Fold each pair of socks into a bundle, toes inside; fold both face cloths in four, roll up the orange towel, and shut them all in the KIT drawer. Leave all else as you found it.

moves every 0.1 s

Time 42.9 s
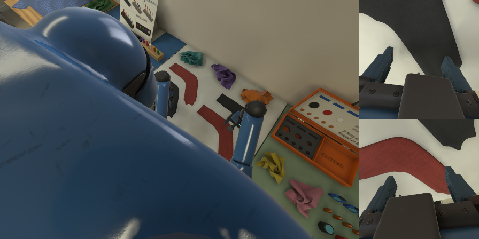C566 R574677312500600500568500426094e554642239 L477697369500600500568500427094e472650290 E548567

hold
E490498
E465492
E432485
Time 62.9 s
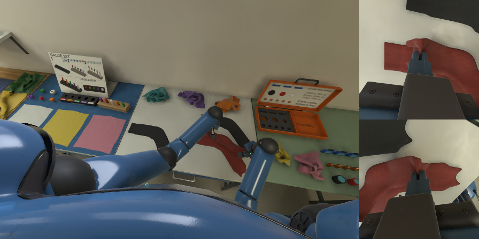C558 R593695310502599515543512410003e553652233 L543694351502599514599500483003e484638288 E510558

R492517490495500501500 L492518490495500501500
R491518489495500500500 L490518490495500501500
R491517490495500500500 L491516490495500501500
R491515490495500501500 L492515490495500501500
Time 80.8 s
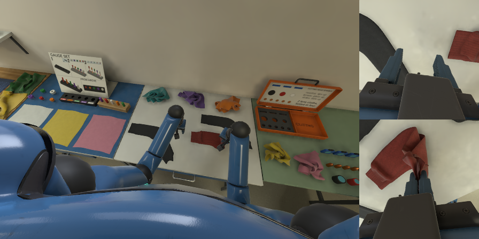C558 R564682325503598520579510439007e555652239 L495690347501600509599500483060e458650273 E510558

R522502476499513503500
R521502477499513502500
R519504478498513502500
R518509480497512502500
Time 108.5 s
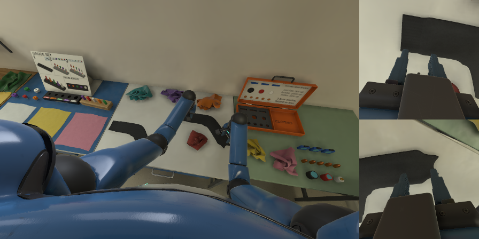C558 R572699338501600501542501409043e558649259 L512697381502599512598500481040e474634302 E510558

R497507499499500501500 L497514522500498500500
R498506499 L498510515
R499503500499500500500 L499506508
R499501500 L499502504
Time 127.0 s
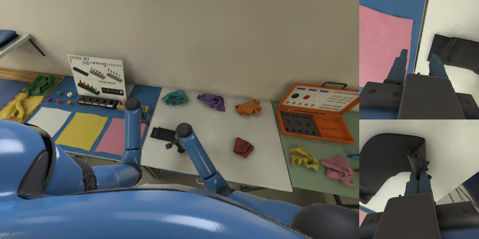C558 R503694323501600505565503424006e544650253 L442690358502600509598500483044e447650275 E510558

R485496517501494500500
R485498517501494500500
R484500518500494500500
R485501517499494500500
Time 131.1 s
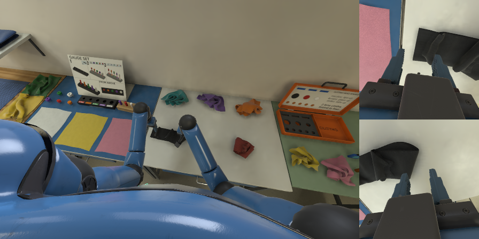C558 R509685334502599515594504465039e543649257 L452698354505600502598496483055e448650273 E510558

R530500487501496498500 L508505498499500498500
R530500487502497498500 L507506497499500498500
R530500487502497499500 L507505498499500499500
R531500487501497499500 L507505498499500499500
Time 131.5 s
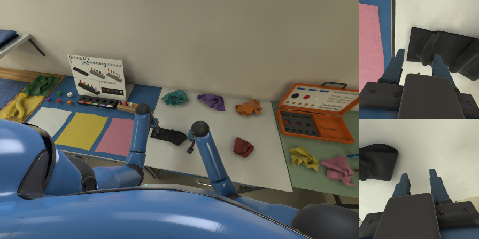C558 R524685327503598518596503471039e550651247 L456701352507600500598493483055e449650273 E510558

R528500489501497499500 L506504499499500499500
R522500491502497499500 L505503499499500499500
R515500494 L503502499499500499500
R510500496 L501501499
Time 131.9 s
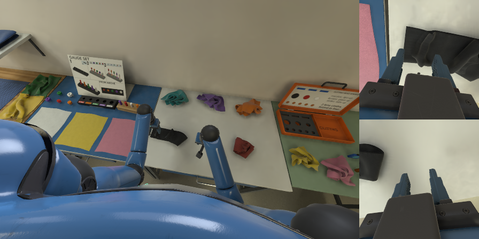C558 R533685324503598520597503474039e553652239 L458702352508600499598492483055e449650273 E510558

R504500499500500499500
L500500500
R500500500
hold
L500500500
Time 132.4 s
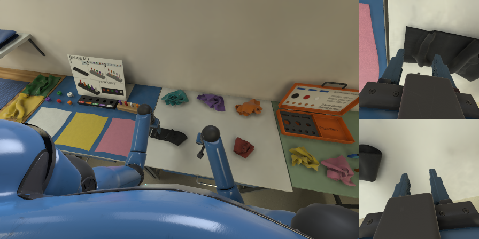C558 R533685324504598520597502474039e553652239 L458702352508600499598491483055e449650273 E510558

L500502500
L499505501
L498508501
L498510502
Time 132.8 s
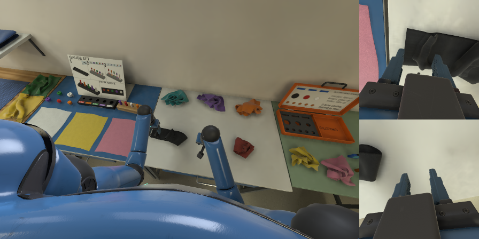C558 R533685324504598520597502474039e553652239 L457705352508600498598491483055e449650273 E510558

L498510502
L498510502
L498509501
L499506500
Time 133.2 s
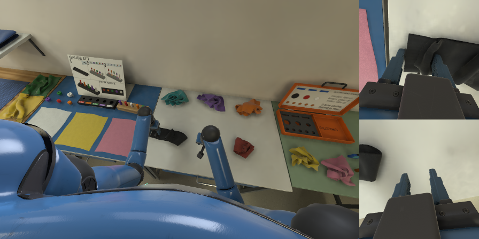C558 R533685324504598520597502474039e553652239 L456709353508600498598491483055e449650274 E510558

L499503500
hold
hold
hold
L501502500500500500496
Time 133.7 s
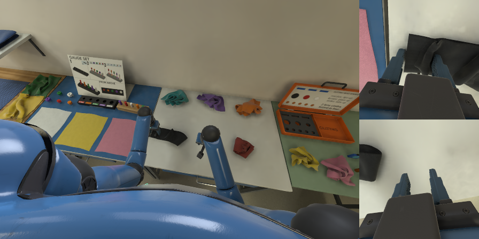C558 R533685324504598520597502474039e553652239 L456709353508600499598492483055e449650274 E510558

L502501500500500500487
L504501499
L505501499500500500478
L505501499
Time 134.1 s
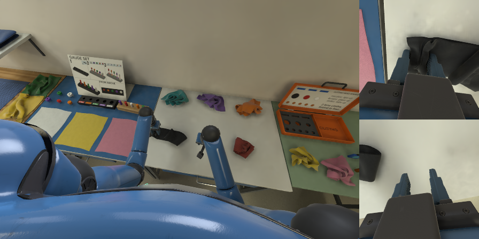C558 R533685324504598520597502474039e553652239 L458709353508600499598492483033e449650274 E510558

L503501499500500500487
L503501499
L503501499500500500491
L504501498
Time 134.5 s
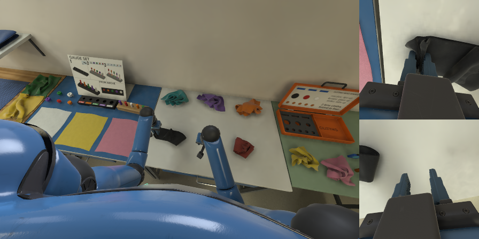C558 R533685324504598520597502474039e553652239 L459709353509600499598491483015e449650274 E510558

L504502498500500500492
L504501499
L504502498
L504502498
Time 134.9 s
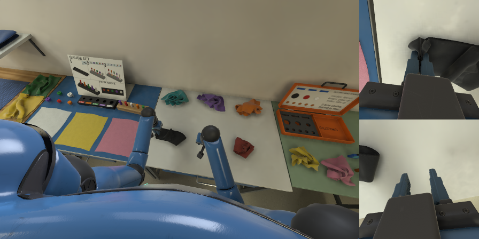C558 R533685324504598520597502474039e553652239 L461709353509600499598491483008e450650274 E510558

L503502499499500500500
hold
hold
hold
R502500500 L500500499500500501500
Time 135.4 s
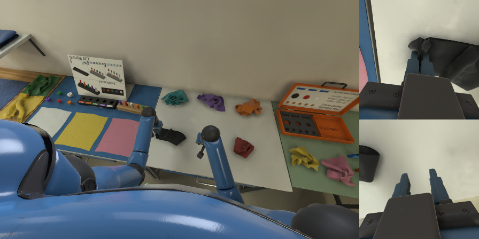C558 R533685324504598520597502474039e553652239 L462709353508600499598492483008e450650274 E510558

R505500499 L501497499
R509500499 L502493499500501503500
R513500498 L503489499501502505500
R518499497 L505484499502502506493
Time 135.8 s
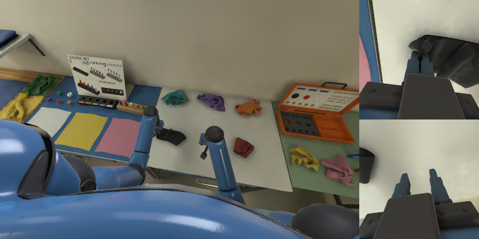C558 R538685323503598520597502474039e554652237 L463705352503600500598497481007e451650273 E510558

R522499497 L506482498502503507500
R524500497 L509481497501503508500
R524500496 L511482497501503509500
R524499496 L514484496502503509500
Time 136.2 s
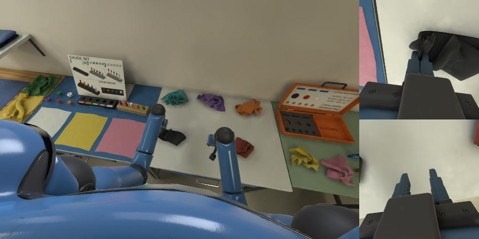C558 R547685322503598520597502474039e554652234 L466698351492600502597508477006e453650273 E510558

R525499497 L516486495502503509500
R525500497 L517487494502503509500
R525500496 L519489494503503508500
R525500496 L520492494503503508500
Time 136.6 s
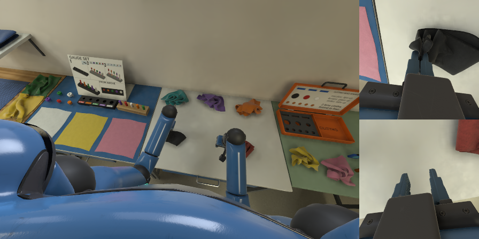C558 R560685320503598520597502474039e554652232 L475692348477597507593524473006e456650272 E510558

R526500496 L520496494502504509500
R528500497 L520499494502503509500
R527499497 L520501494503503508500
R519499497 L519503494503504508500
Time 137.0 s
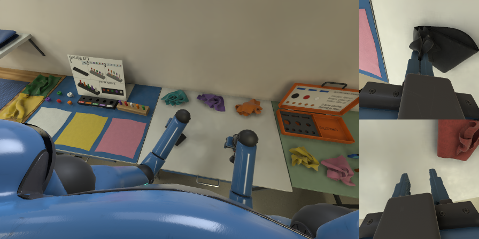C558 R571685318503598520597502474039e554652232 L484692346465593513588537469006e460649272 E510558

R510500498 L518505494503504509500
L517509494503503509500
L516513495503503509500
L512515496504504508500
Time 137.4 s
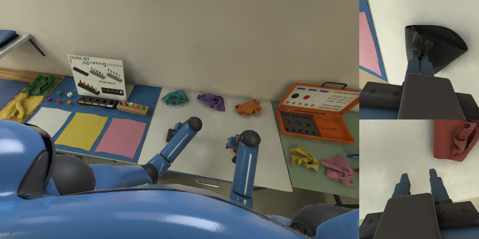C558 R573685318504598520597502474039e554652232 L491696344453586519580550467006e465649273 E510558

L509515497504504508500
L505515498503503507500
R500499500 L503512499502502505500
L501508499502502503500
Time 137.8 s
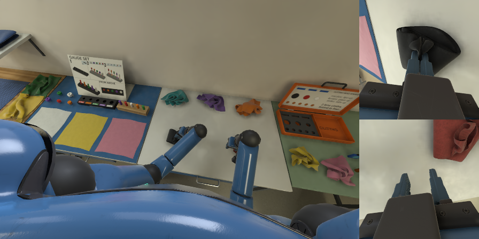C558 R573685318504598520597502474039e554652232 L494702343446581525573559466006e468648273 E510558

L501505500501501502500
L500503500
hold
hold
L500499500500500500510
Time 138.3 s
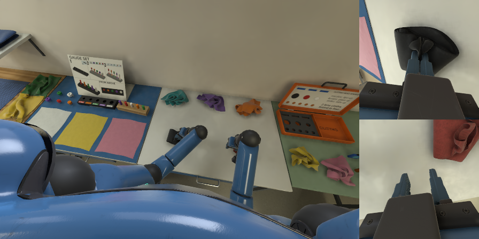C558 R573685318504598520597502474039e554652232 L494703343446580525573560466006e468648273 E510558

L500498500500500500504
L501496499500500501512
L503493498
L507490497500500500516
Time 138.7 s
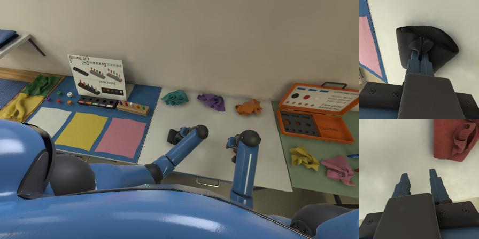C558 R573685318504598520597502474039e554652232 L495701342445580525572560466006e469648273 E510558

L512489494
L516489492500500500520
L513489494500499497500
L509490497500498494500
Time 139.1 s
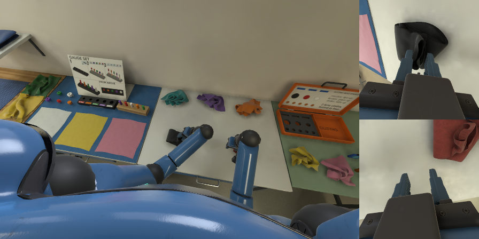C558 R573685318504598520597502474039e553652232 L500696340448582525575558467026e470647273 E510558

L506491500499498491500
L504490501499497488505
L504491502499496487500
L503491503499496487500
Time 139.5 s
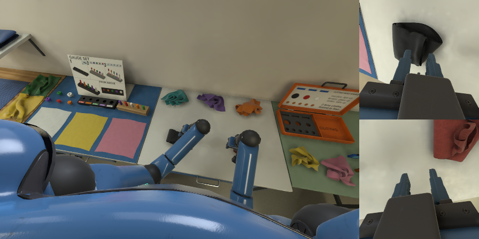C558 R573685318504598520597502474039e554652232 L503692340462590521585543470031e468648273 E510558

L502491505500496487500
L500492506501496488505
L497493509501496488500
R500500500 L495492511501496487500
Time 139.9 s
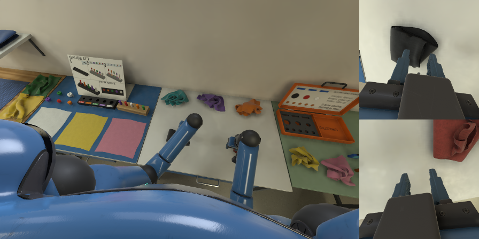C558 R573685318504598520597502474039e553652232 L502689344479596521594525476036e464649272 E510558

L493492513501496487500
L492493514501496488504
L492494514500497489500
L493495513500497491500
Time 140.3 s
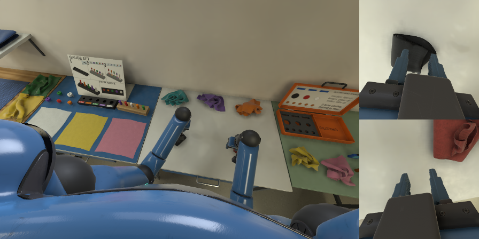C558 R573685318504598520597502474039e554652232 L499686350496598520598508482040e460649272 E510558

L495496509501498494500
L497498505501499497500
L498499502
hold
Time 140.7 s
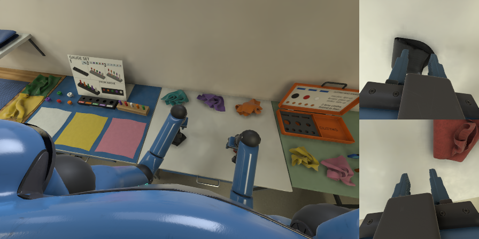C558 R573685318504598520597502474039e554652232 L497685352499598521598504483040e459649273 E510558

L500500500500500500500
L500500500
L500499501
L498499506
L496498512500500499503
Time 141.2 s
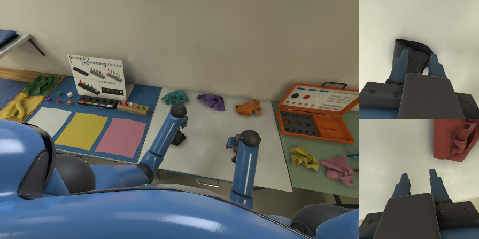C558 R573685318504598520597502474039e554652232 L497685354500598521598504483040e459649274 E510558

L493496522501500499500
L490495531502500499504
L489494536502500499500
L489493537502500499505
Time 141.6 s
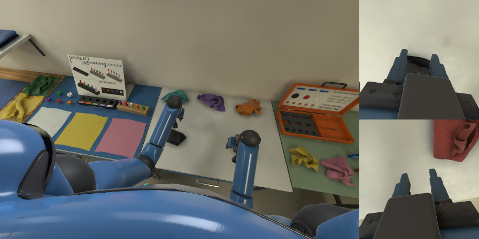C558 R573685318504598520597502474039e554652232 L493682367501597523599503483046e461647282 E510558

L489493537502500499500
L488493537502500499500
L488493536503500499500
L489493537503500499504
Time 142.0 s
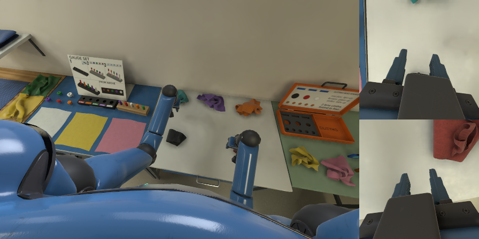C558 R573685318504598520597502474039e554652232 L488680382503597526599502483046e461642293 E510558

L489493536502500499500
L490494533502500499500
L492495525502500499500
L495496516
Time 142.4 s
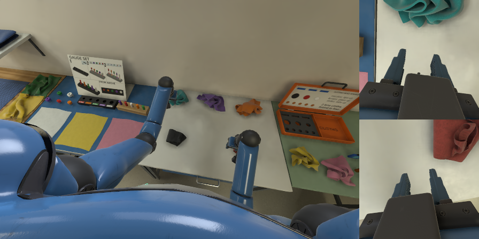C558 R573685318504598520597502474039e554652232 L484678396504596528599500483050e461636303 E510558

L498498507
hold
L500499500
hold
hold
